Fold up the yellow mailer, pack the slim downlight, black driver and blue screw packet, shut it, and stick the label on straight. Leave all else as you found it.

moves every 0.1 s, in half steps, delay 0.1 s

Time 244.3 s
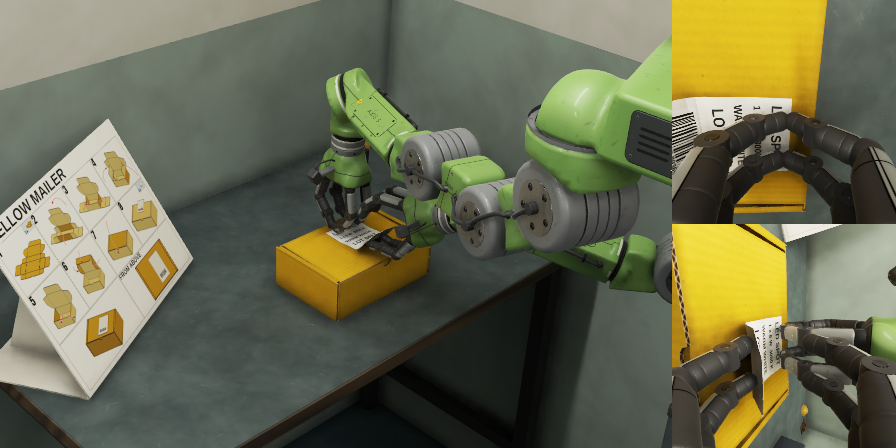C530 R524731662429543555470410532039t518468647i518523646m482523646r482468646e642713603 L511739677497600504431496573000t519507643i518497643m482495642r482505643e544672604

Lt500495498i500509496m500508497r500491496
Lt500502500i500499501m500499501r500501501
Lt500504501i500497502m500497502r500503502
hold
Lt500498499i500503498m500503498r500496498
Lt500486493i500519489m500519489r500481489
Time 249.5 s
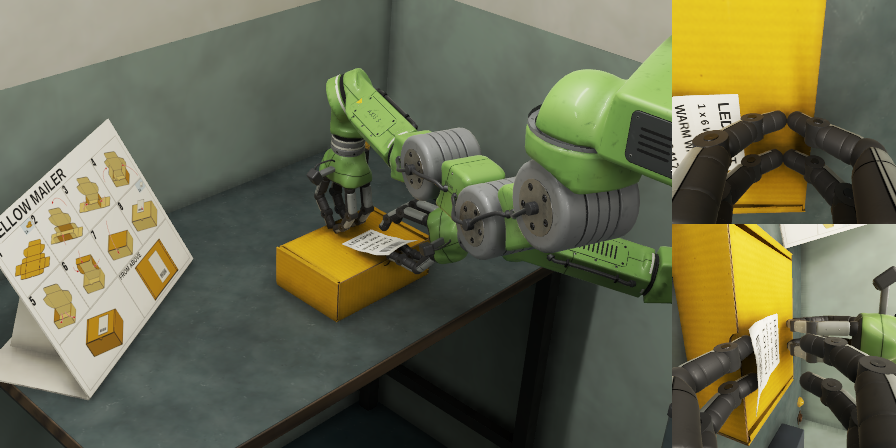C530 R533731653427537557474407527036t518469646i518521646m482521646r482471646e654714600 L511739677497600504431496573000t519509644i518495645m482493644r482506644e544671604

Lt500485492i500522486m500521487r500478487
Lt500492496i500513493m500511494r500488494
Lt500499500i500503499m500502500r500498500
Lt500503501i500497502m500497502r500503502
Li500498501
hold
Lt500494498i500508496m500508497r500491496
Lt500484493i500522487m500523488r500477487
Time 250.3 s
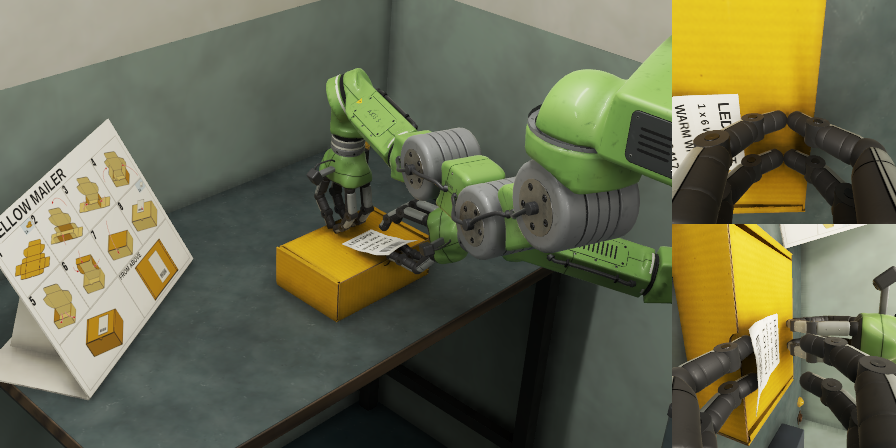C530 R533731653427537557474407527036t518469646i518521646m482521646r482471646e654714600 L511739677497600504431496573000t519510644i518494645m482492644r482508645e544671604

Lt500477486i500532477m500532478r500468477
Lt500484492i500523486m500523486r500477486
Lt500492496i500513493m500513493r500486493
Lt500499500i500503499m500503499r500496499
Lt500503501i500498501m500498501r500502501
Lm500498501
hold
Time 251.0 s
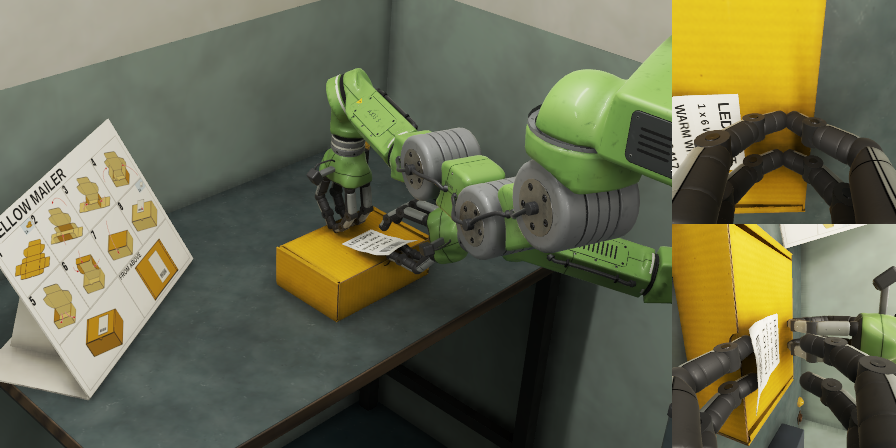C530 R533731653427537557474407527036t518469646i518521646m482521646r482471646e654714600 L511739677497600504431496573000t519508644i518495645m482493644r482506644e544671604

Lt500495497i500507496m500507496r500493496
Lt500485492i500522487m500522487r500478487
Lt500477486i500531477m500531477r500469477
Lt500485492i500522487m500522487r500478487
L502494496t500493496i500512494m500512494r500488494
L500474498t500500499i500502500m500502500r500498500
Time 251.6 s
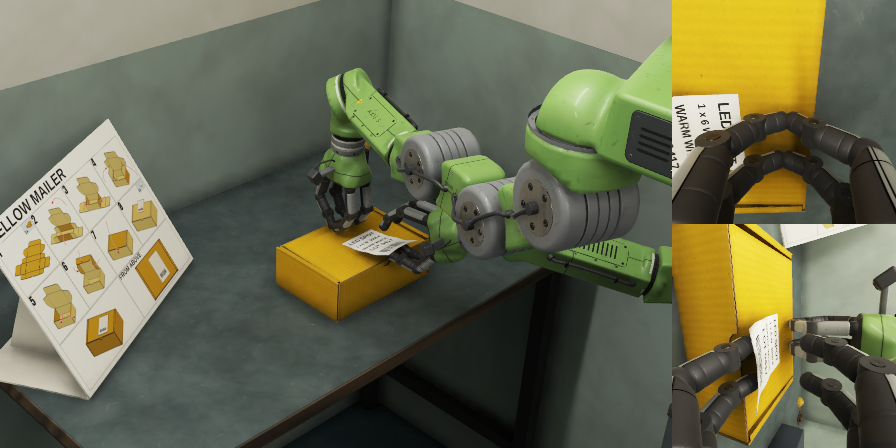C530 R533731653427537557474407527036t518469646i518521646m482521646r482471646e654714600 L511739677497600504431496573000t519507643i518497643m482495643r482505643e544671604

R498498500 L498454500t500503501i500497502m500497502r500503502
R487498513 L500462500t500503501
R472500528
R465500537 Lt500490496i500513493m500514493r500486493
R465500535 Lt500480490i500527482m500527483r500472483
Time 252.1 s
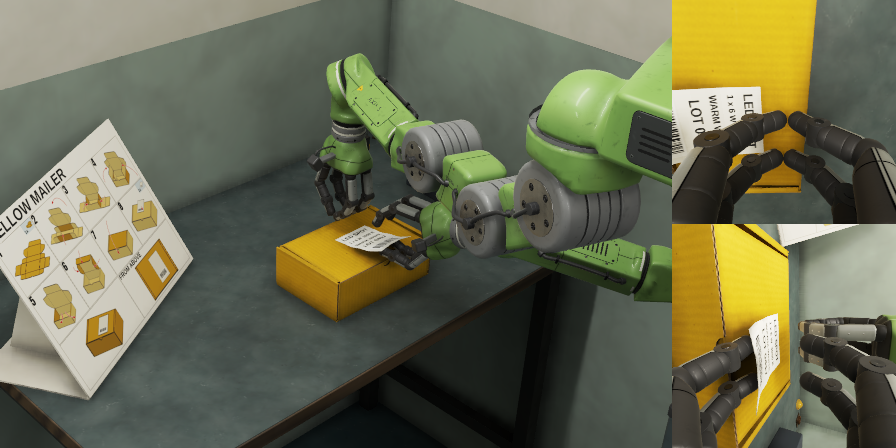C530 R529731657427537557474407527036t518469646i518521646m482521646r482471646e651714601 L511732677497600504431495573000t519510644i518494645m482492645r482507645e544668604

R480498522 L500498496t500477487i500531477m500531478r500468478
Lt500485491i500523485m500523485r500477485
R502498498 Lt500492496i500514493m500514493r500487493
Lt500499499i500504498m500504498r500496498
Lt500503501i500497501m500498501r500503501
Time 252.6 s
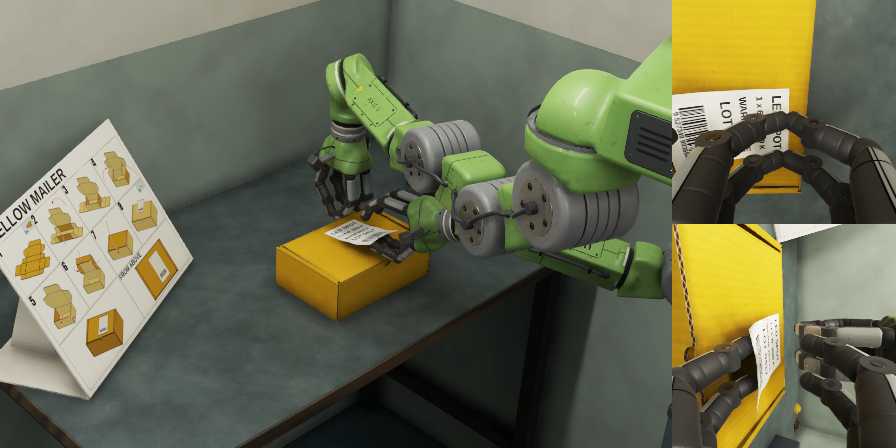C530 R525731661427537557474407527036t518469646i518521646m482521646r482471646e645715602 L511732677497600504431496573000t519507643i518496644m482494643r482505643e544668604

Lt500503501m500498501
hold
R500498496t500503500i500496499m500496499r500504499 L502504494t500493497i500511495m500509495r500490495
R501498494500504500500t500508499i500490497m500490497r500511498 L505516488498500500500t500482491i500525485m500524485r500476485
R499498492t500512497i500484494m500484494r500517495 L507524485t500477486i500531477m500531478r500469478
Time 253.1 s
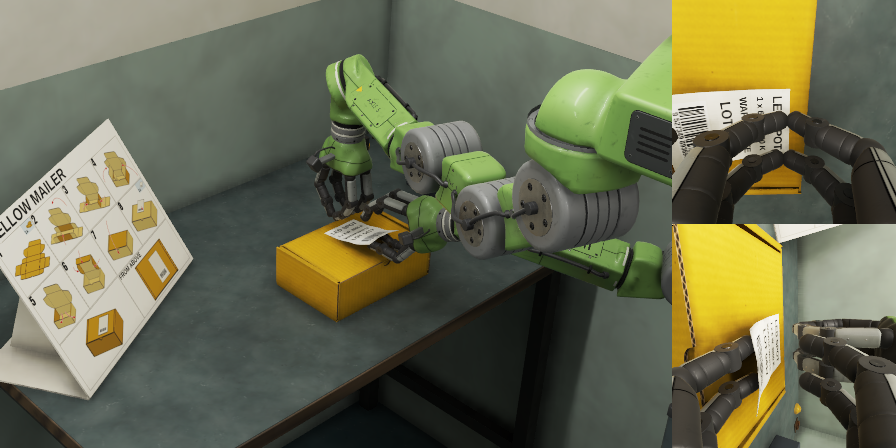C530 R525731661427537558474407527029t518473646i518517645m482518645r482474645e645715602 L511734676497600503431496573000t519508643i518497644m482494643r482505643e544669604

R499498494500504500500t500506499i500492498m500491498r500509498 L505526488t500483490i500524484m500524485r500477485
Rt500503500i500496500m500496500r500504500 L502524494t500490495i500515492m500514493r500486493
Ri500501502m500501503r500498502 L502520498t500497499i500505498m500505498r500495498
Rt500500501i500502502m500502502r500498502 L502514498t500503501i500497502m500497502r500503502
Ri500502502m500502502
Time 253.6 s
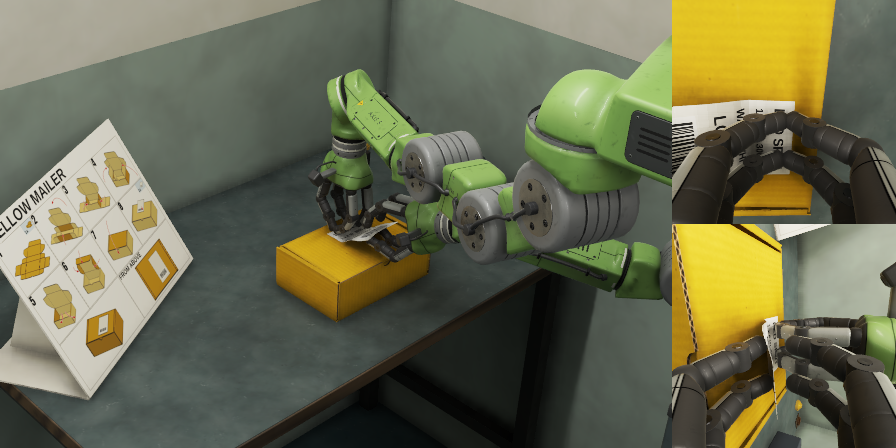C530 R525731660428537559475407528014t518479645i518509644m482509644r482482645e644715603 L511739675497600503431496573000t519508644i518496644m482494643r482506643e545672603

Rt500499501r500499501 L502506496t500502500
Ri500501501 Lt500498499i500501500m500502499r500498499
Ri500501501m500501501 Lt500488494i500514492m500516491r500484491
Rr500499501 Lt500480488i500526482m500527481r500472481
Lt500482489i500524483m500524483r500475483
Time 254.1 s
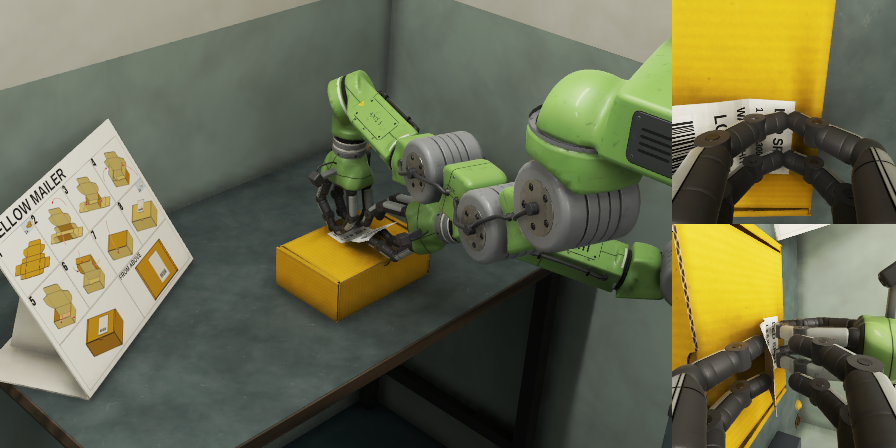C530 R525731660428537559475407528018t518479646i518512646m482512646r482481646e644715603 L511740675497600503431496573000t519508643i518497643m482494643r482505643e545672603

L500504498500496498500t500487494i500517490m500518490r500482490
R502500496 L502504496500492498500t500491497i500512495m500513495r500487495
R513502483r500499500 Lt500494500i500507499m500508499r500491499
R527502468 Lt500493499i500509498m500510498r500490498
R540500455 L502508496500498500500t499491498i500511496m500512496r500488496
